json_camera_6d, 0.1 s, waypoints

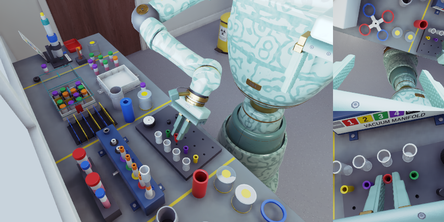R 36 74 735, -38 84 38, -64 -54 55, 14. L 234 -11 335, 4 68 73, -64 -54 55, 110. Base. Camera 657, -4 -68 -73
{"right": {"position": [0.036, 0.074, 0.735], "rotation": [-0.667, 0.036, -0.744, -0.639, -0.540, 0.547], "gripper": 0.014}, "left": {"position": [0.234, -0.011, 0.335], "rotation": [-0.766, 0.491, -0.415, -0.641, -0.539, 0.546], "gripper": 0.110}, "base": [0.000, 0.000, 0.000]}

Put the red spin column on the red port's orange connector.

{"right": {"position": [0.019, 0.061, 0.681], "rotation": [-0.668, 0.037, -0.743, -0.638, -0.542, 0.547], "gripper": 0.010}, "left": {"position": [0.233, -0.011, 0.336], "rotation": [-0.766, 0.491, -0.415, -0.641, -0.539, 0.546], "gripper": 0.110}, "base": [0.000, 0.000, 0.000]}
